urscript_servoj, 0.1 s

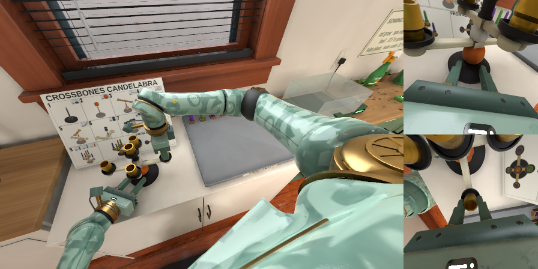R joints 77 31 -75 101 -148 118 136, 484 -125 110, 0 1 -100, 94 -33 0, 29. L joints 18 20 -38 98 64 -29 149, 500 0 27, 57 -76 -30, -80 -60 0, 41. Torso joints 279. Base. Head -37 48. Camera 152 -46 552, 54 -40 -74, -60 -80 0
servoj([1.3452, 0.5478, -1.3046, 1.7672, -2.5810, 2.0555, 2.3741]) # right
rq_move(188) # right
servoj([0.3194, 0.3420, -0.6612, 1.7105, 1.1147, -0.4987, 2.6061]) # left
rq_move(160) # left
set_torso([0.279])
set_base([0.000, 0.000, 0.0000])
set_head([-0.6388, 0.8334])

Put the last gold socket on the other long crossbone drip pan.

servoj([1.2811, 0.5369, -1.2185, 1.7687, -2.6729, 2.1368, 2.7732]) # right
rq_move(210) # right
servoj([0.3205, 0.3332, -0.6614, 1.6942, 1.0998, -0.5150, 2.6163]) # left
rq_move(162) # left
set_head([-0.6375, 0.8338])
